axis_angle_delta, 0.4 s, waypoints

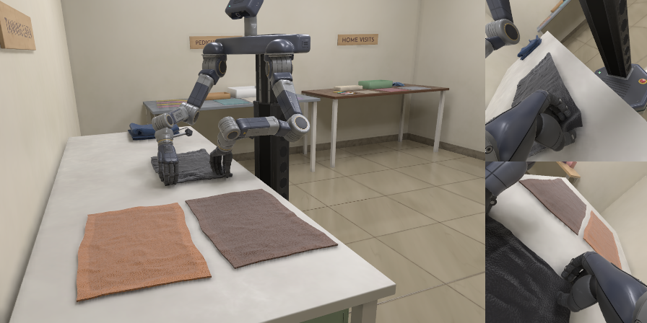R 597 91 817, 5 -3 -100, 43 90 0, 27, tips 15 25 125, 21 68 126, 4 68 125, -13 68 122, -28 70 109. L 406 191 817, 0 0 -100, 43 90 0, 27, tips 15 -26 124, 21 -67 126, 4 -68 125, -12 -68 121, -27 -70 109. Base. Camera 1406 1272 1301, -68 -67 -28, -69 72 -3

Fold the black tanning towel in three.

right position: -0.2 -0.6 -0.4; rotation: 0.40 -0.12 -0.91 0.5; gripper: 1.2; thumb: 0.0 0.9 0.0; index: 0.0 -1.0 0.0; middle: 0.0 -0.8 0.0; ring: 0.0 -1.0 0.0; little: 0.1 -0.8 0.0
left position: -0.2 -0.5 -0.3; rotation: -0.38 0.91 0.16 0.4; gripper: 1.2; thumb: 0.0 -0.7 0.0; index: 0.0 1.2 -0.1; middle: 0.0 0.8 0.0; ring: 0.0 0.8 0.0; little: 0.0 0.8 0.0
base: 0.0 0.1 0.0
